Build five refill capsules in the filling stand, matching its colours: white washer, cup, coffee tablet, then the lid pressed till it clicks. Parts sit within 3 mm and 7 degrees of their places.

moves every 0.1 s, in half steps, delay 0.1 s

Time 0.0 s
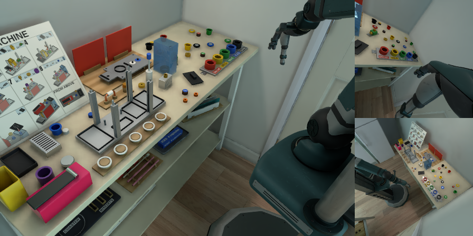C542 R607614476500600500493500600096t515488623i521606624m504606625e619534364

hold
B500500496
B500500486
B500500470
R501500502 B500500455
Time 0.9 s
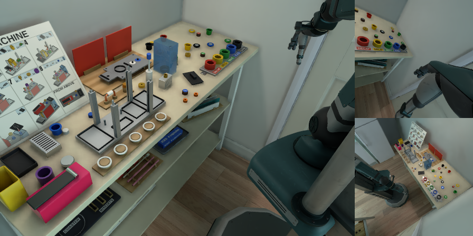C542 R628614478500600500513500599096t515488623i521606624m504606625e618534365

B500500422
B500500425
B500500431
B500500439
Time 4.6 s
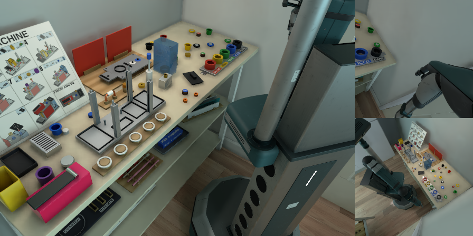C542 R635614527499600500529501596071t515488623i516605624m506544575e607534417

R438498501483480504500t500515501i500487501
R416498501481476503500t500512500i500488500
R397498497484470503500t500512500i500488500
R388498493489466502500t500513500i500487500m500500499
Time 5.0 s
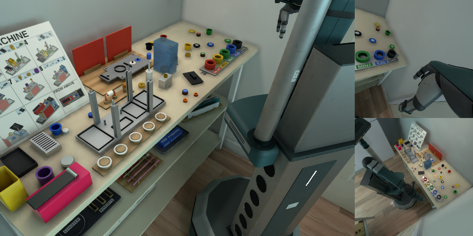C542 R619614526499599486511514598043t515507624i515585625m506544574e610533420

R387498489493464501500t500504500i500496500m500499500
R392498485497464500500t500514499i501486499m500500499
R399498484499464498500t500499500i500502500m500500501
R404498480500462497500
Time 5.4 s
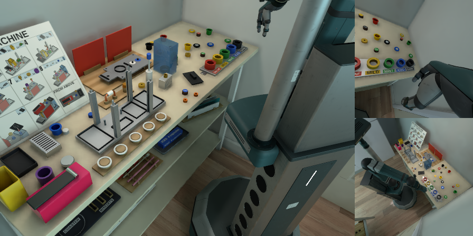C542 R599613523504598483487517598026t515518624i516574625m506544574e613533420

R408498479502462496500
R411498476502462496500
R411498473502464496500
R411498471503464497500
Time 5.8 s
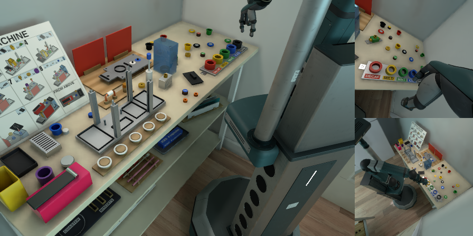C542 R585613520511598485465518592035t515512624i515581625m506544575e615533420

R413498467503464497500
R415498462503462497500
R416498461502462496500
R418498457503462497500
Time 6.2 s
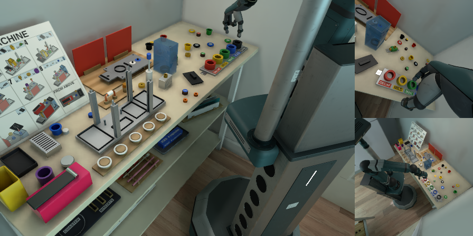C542 R569612514517598491442517580035t515512624i515581625m506544575e618533421

R419498451506464500500
R419498446507464502500
R420498444507464502500
R422500443506462500500
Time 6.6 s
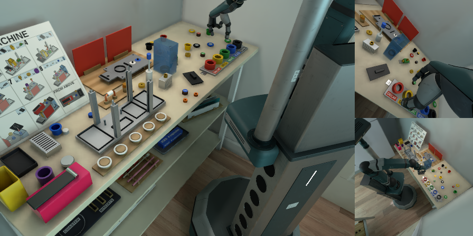C542 R554612505520598500424515563035t515512624i515581625m506544575e620533422

R425500438506462500500
R426498432507464502500
R427498428508464503500
R429498424507464505500
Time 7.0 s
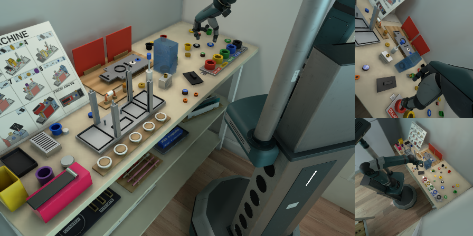C542 R537612493518598512409512539035t515512624i515581625m506544575e622533425

R432498421507464505500
R434498414508464506500
R437498409508464509500
R439498405508464509500
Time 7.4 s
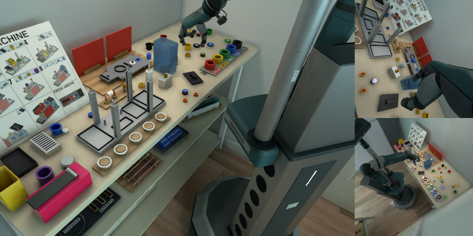C542 R526611480512597520402508518035t515512624i515581625m506544575e623533427

R442498402506464510500
R444498398505464512500
R447498393503464510500
R452498389502464506500
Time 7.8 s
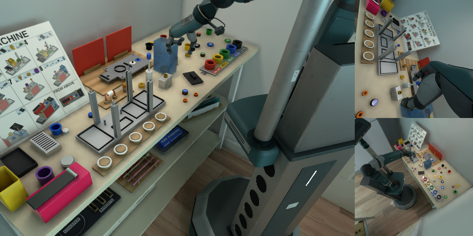C542 R514611461500596526400501493035t515512624i515581625m506544575e624533429

R454498389501466502500
R459500388498470501500
R463504389498472501500
R468512398498474501500
